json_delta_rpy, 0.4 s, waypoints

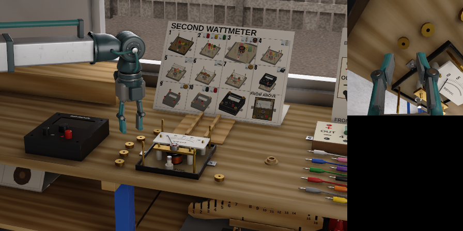R 708 491 69, 0 0 -100, 76 65 0, 36. Base. Camera 1167 -916 702, -22 90 -38, 97 24 1

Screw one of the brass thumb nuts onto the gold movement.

{"arm": {"position": {"x": -7.6, "y": 3.6, "z": -50.5}, "rotation": {"roll": 0.0, "pitch": 0.0, "yaw": 9.5}}}
